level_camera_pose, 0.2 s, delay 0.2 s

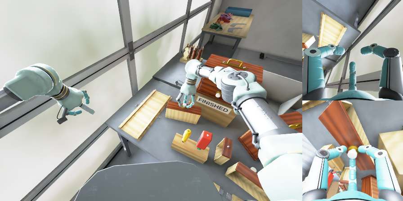R 214 589 511, -6 97 -23, 97 11 22, 34, tips 0 -25 147, 22 13 147, -22 12 146. L -300 447 358, 12 95 29, -85 25 -46, 43, tips 0 30 132, 26 -14 132, -25 -15 132. Base. Head -4 47. Camera 1512, 0 73 68, 100 0 0
R554647378494597477597511522034t500500500i500500500m500500500 L425612340512595529415525454043t500500500i500500500m500500500 B500500500 E500500

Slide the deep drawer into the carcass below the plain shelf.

R553647378494597477597511522005t500510500i491495500m504498501
